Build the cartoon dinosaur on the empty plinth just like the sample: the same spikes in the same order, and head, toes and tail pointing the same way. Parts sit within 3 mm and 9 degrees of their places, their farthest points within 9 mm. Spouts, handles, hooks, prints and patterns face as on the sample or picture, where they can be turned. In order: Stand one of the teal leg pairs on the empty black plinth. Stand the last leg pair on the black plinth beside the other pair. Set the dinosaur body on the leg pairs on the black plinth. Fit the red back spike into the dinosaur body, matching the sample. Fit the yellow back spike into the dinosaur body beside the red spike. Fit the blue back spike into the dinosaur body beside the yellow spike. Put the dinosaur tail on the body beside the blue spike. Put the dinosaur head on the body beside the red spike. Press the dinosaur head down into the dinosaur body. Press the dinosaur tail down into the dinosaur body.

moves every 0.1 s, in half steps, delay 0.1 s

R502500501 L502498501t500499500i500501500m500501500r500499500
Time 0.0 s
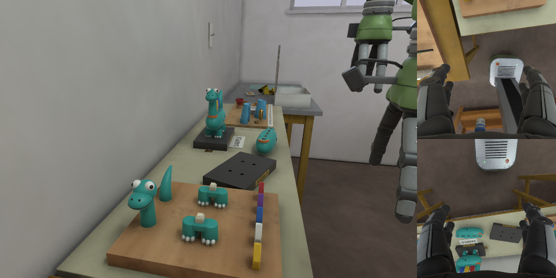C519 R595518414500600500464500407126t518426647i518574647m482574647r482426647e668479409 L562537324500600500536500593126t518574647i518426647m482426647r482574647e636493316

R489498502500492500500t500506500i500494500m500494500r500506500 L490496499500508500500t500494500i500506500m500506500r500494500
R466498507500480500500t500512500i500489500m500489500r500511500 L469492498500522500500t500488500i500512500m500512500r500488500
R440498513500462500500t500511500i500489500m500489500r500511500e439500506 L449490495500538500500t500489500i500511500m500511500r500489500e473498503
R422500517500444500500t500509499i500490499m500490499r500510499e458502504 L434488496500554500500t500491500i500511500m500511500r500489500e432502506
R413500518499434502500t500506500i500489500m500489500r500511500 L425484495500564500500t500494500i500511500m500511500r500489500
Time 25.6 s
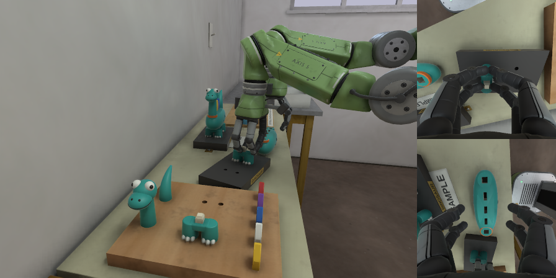C519 R551557460500600500593500462077t518453647i518546646m482546646r482454646e627499445 L529563417497600500444498417000t519511642i518495641m482487643r482515644e589518370

Lt500496498i500505498m500509497r500489497
Lt500485494i500520491m500519492r500480492
Lt500485494i500520490m500520491r500479491
Lt500492497i500512494
Lt500501500i500499500m500512496r500487495
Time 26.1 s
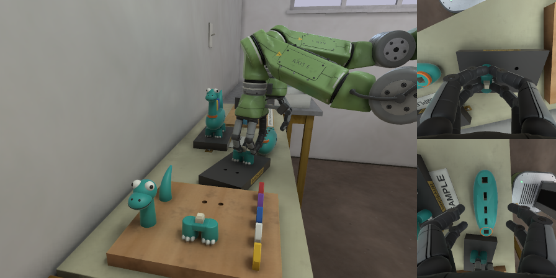C519 R551557460500600500593500462077t518453647i518546646m482546646r482454646e627499445 L529563417497600500444498417000t519509642i518497640m482487643r482515644e589518370

Lt500508503i500490504m500502500r500496500
Lt500512504i500485506m500496502r500503502
L506504496499500497500t500511503i500485505m500494502r500504502
L508496496500500500500t500509502i500487503m500491503r500508503
L508494496t500507501i500490501m500490502r500510502
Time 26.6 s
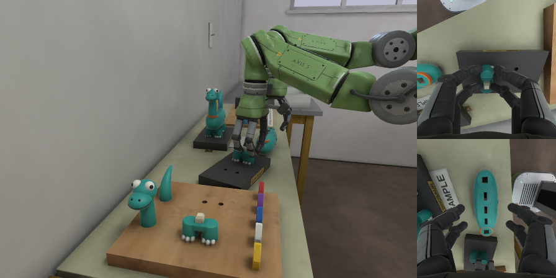C519 R551557460500600500593500462077t518453647i518546646m482546646r482454646e627499445 L529563417498600500444498417022t519521645i518482645m482483645r482516645e589518370

Lt500504501i500493501m500492501r500508501
Lm500495501
L503498499
hold
hold
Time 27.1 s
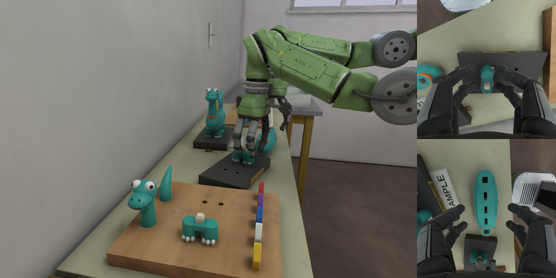C519 R551557460500600500593500462077t518453647i518546646m482546646r482454646e627499445 L530562416497600500444498417036t519526647i518474647m482474647r482526646e590518370

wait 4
L501500498
hold
hold
hold
L503482499t500502500i500497500m500498500r500503500
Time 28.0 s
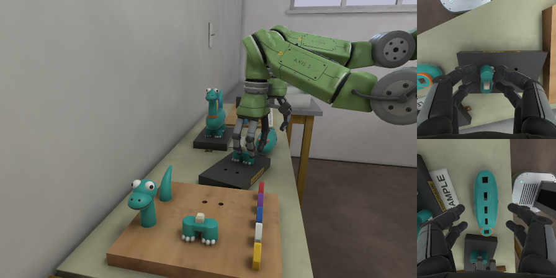C519 R551557460500600500593500462077t518453647i518546646m482546646r482454646e627499445 L529562416497600500444498417036t519526647i518474647m482474647r482526646e590518370

L500464494500498500500
L491454471500496500500t500502500i500498500m500498500
L479454446500494500500
L468466421500492500500
L460482403498488499500e491482471
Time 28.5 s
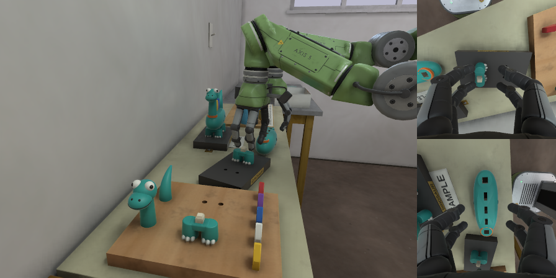C519 R551557460500600500593500462077t518453647i518546646m482546646r482454646e627499445 L527554411497600500446498416041t519528647i518472647m482472647r482528646e589515368

Re497494501 L456494396499486497500e490484467
L458500396501484498500
L458502396500484500500
L458500396498482499500
L458500396498482499500
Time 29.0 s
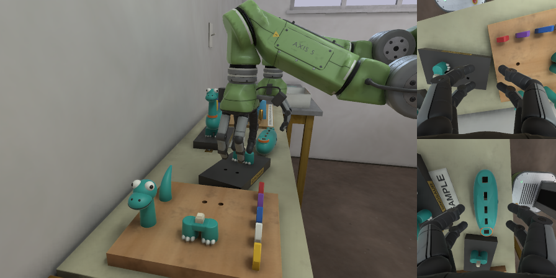C519 R551557460500600500593500462077t518453647i518546646m482546646r482454646e627498445 L515552382499600500459500409041t519528647i518472647m482472647r482529646e585512358

L457500398498482499500
L459502399497484501500
L459502399499484502500
L460504401500486500500
L462508408500488500500e463500472
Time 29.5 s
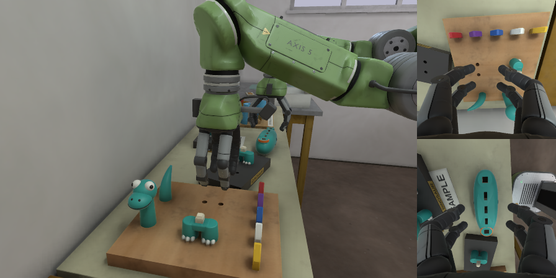C519 R551557460500600500593500462077t518453647i518546646m482546646r482454646e627498445 L504553355500600500473500404041t519528647i518472647m482472647r482529646e577510350

Re497504501 L473516431e472508477
L483518458497496501500
L494510481
hold
hold
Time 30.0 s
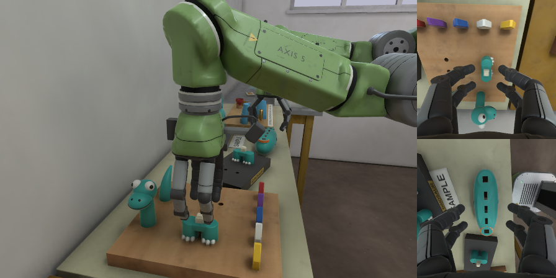C519 R551557460500600500593500462077t518453647i518546646m482546646r482454646e627498445 L498557341501600500478500402041t519528647i518472647m482472647r482529646e573511347

hold
hold
hold
L501498503
hold
hold
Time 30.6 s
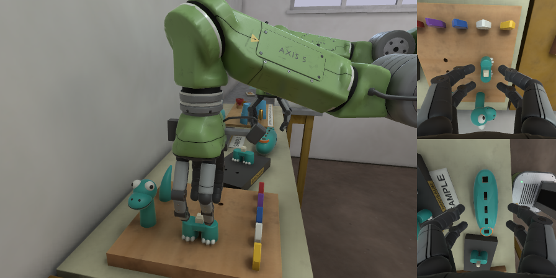C519 R551557460500600500593500462077t518453647i518546646m482546646r482454646e627498445 L498557342500600500478500402041t519528647i518472647m482472647r482529646e573512347

hold
R502524501t500505500i500495500m500495500r500505500 L504514501t500499500i500501500m500501500
R502548501t500506500i500491500m500491500r500509500 L501530503t500494499i500508498m500509498r500492499
R502556501501500498500t500501500i500498500m500498500r500502500 L501534503t500498500i500502500m500503500r500498500
R500548500t500504500i500497500m500497500r500503500 L499528502t500498500i500503500m500504500r500497500
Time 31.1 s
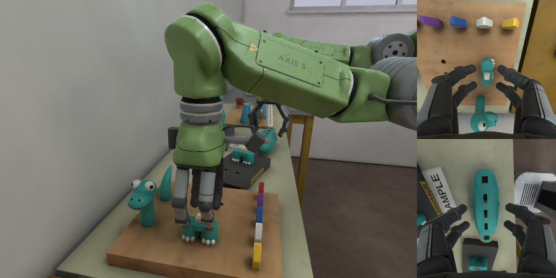C519 R551563460500600500593500462067t518458647i518541646m482541646r482459646e627500445 L498561342500600500478500402034t519525646i518475646m482476646r482525646e574513347

R500536500t500505499i500493499m500493499r500507499 L500522500t500491498i500512497m500511497r500489497
R502528501t500501500i500498500m500498500r500502500 L502516501t500496500i500504500m500504500r500496500
R504514501t500504500i500495500m500495500r500505500 L504510501t500496501i500503501m500503501r500497501
R504506501t500505500i500495500m500495500r500500501 Lt500498500i500503500m500503500r500497500
Ri500495500m500495500 Lt500490496i500516494m500516494r500485494
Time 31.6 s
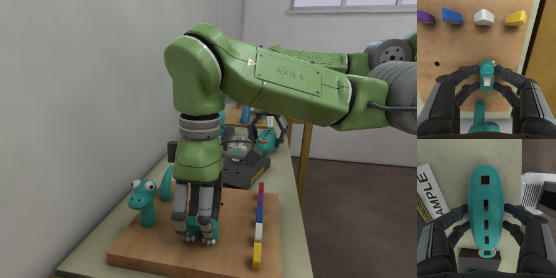C519 R550571460501600500593499462058t518462647i518537646m482537646r482463646e626504445 L498566342500600500478500402024t519520647i518480646m482481646r482521646e574514347

Ri500495500m500495500r500506500 L502500501t500483492i500526488m500526487r500475488
Rt500512498i500483497m500484497r500519496 Lt500482492i500526488m500526487r500474488
Rt500520495i500473493m500473493r500530492 L502496501t500483493
Rt500522494i500470491m500470491r500532490 L505484504m500525488
Ri500470491r500531491 L506476513
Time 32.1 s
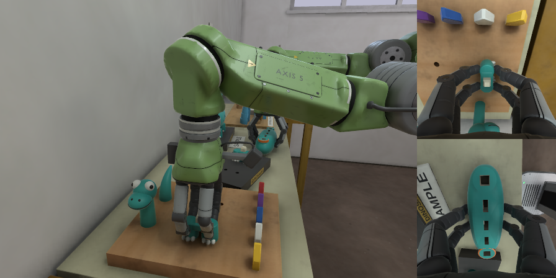C519 R550571460501600500593499462053t518465646i518534646m482534646r482465646e626504445 L498565342500600500478500402020t519518645i518483645m482483645r482519645e574514347

Rm500470491 L513476534500504500500
L521482562502508501500
L528488582500510500500
L531488593500514500500
L531488600502516501500
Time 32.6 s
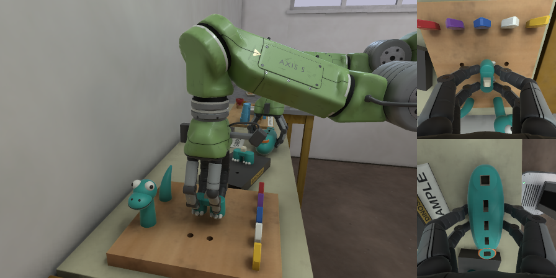C519 R550572460501600500593499462053t518465646i518534646m482534646r482465646e626504445 L503561358500600499471499404020t519518645i518483645m482483645r482519645e578514353

L531490598502518501500
L531492598501518498500
L531490598501518498500
L531490598500518500500
L532492596502518501500
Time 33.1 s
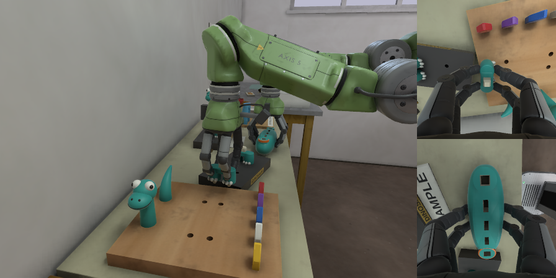C519 R550572460501600500593499462053t518465646i518534646m482534646r482465646e626504445 L510559384500600499455499410020t519518645i518483645m482483645r482519645e582514361

L531494593502514501500
L527500586503512499500
L521508562501508498500
L514514539502504501500
L509510518502502501500
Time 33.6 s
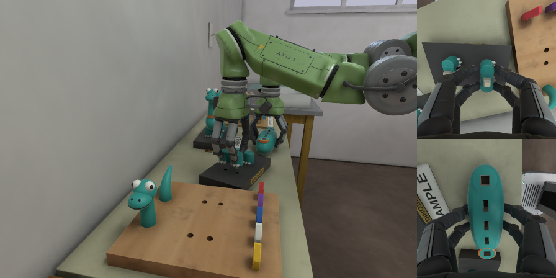C519 R550572460501600500593499462053t518465646i518534646m482534646r482465646e626504445 L516561403500600500447499415020t519518645i518483645m482483645r482519645e583513367

hold
hold
L501498498
hold
L503504499500502500500
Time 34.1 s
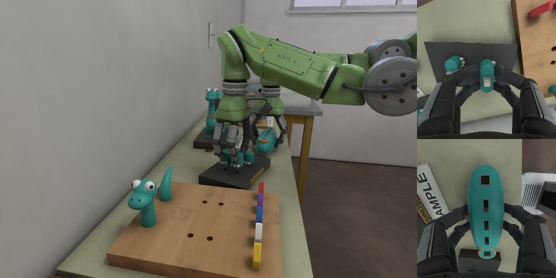C519 R550572460501600500593499462053t518465646i518534646m482534646r482465646e626504445 L516561404500600500447500415020t519518645i518483645m482483645r482519645e583513367

L503510499498504499500
L503512499
L503510499
L503508499
L503504499
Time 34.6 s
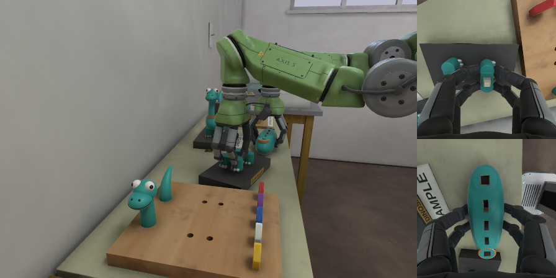C519 R550572460501600500593499462053t518465646i518534646m482534646r482465646e626504445 L516564404500600499445500416020t519518645i518483645m482483645r482519645e583514367

L503502499
hold
hold
L503508499
L505512498
L505516498
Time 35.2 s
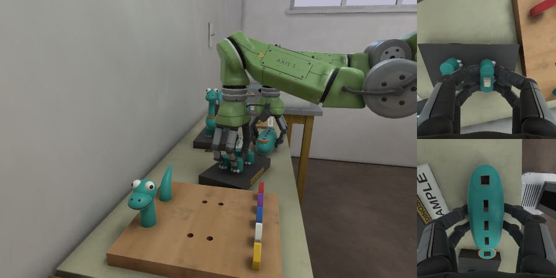C519 R551572460501600500593499462053t518465646i518534646m482534646r482465646e626504445 L516565404500600500445500416019t519518645i518483645m482483645r482519645e583514367

L505520498
L505524498
L505524498499500497500
L506520496
hold
